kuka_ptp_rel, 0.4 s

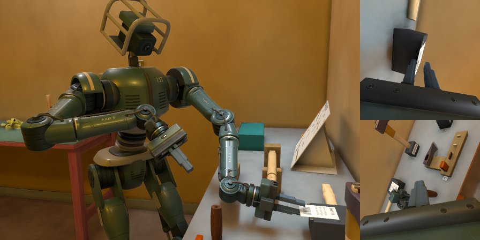R joints 74 44 -79 119 31 -70 -76, 548 -113 230, 79 17 -59, -17 -86 -48, 0. L joints 70 -2 -117 38 13 -78 31, 698 175 83, 76 63 -17, 14 11 98, 19. Torso joints 355. Base. Camera 1252 -609 533, -81 55 -19, 56 83 -3

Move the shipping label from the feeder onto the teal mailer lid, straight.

L: PTP_REL {A1 -0.06, A2 -0.03, A3 0.01, A4 -0.12, A5 -0.05, A6 0.06, A7 0.01}
L: GRIP(0.0)
